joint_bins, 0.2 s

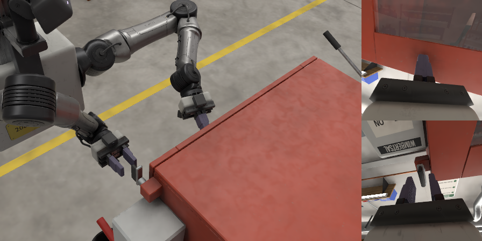R joints 130 -20 -124 125 -135 107 -28, 406 90 1344, 100 1 0, -1 100 0, 32. L joints 48 95 -48 140 39 -33 58, 447 348 1355, 88 -29 -37, 32 95 1, 0. Torso joints 553. Base. Camera 907 -241 2177, -47 49 -73, 66 75 8

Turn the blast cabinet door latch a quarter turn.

128 131 122 120 122 118 124 80 128 128 128 128 128 128 128 1 128 128 128 128
